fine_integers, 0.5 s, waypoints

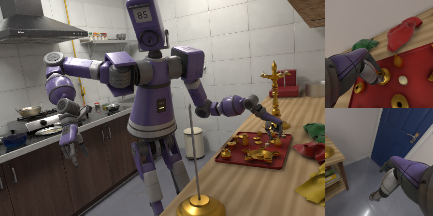R 202 -456 171, 14 21 -97, 82 -57 0, 52, tips 15 1 124, 15 93 125, 7 43 75, -10 40 66. L 337 487 32, 8 -5 -100, -72 -69 -2, 9, tips 15 -29 125, 15 -62 126, 6 -44 67, -10 -41 58. Base. Camera 1151 -591 505, -86 46 -19, 49 86 -12
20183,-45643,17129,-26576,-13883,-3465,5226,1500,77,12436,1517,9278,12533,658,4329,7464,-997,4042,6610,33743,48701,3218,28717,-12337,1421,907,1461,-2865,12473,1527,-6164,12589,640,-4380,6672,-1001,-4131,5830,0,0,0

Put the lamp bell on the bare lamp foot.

20182,-45630,17159,-26577,-13885,-3469,5195,1493,132,12517,1489,9287,12547,659,4331,7474,-996,4042,6620,34219,47202,12443,28394,-13056,1440,0,1987,-6574,10827,2320,-2422,10638,647,-4486,6225,-1003,-4312,5556,-6,9,1
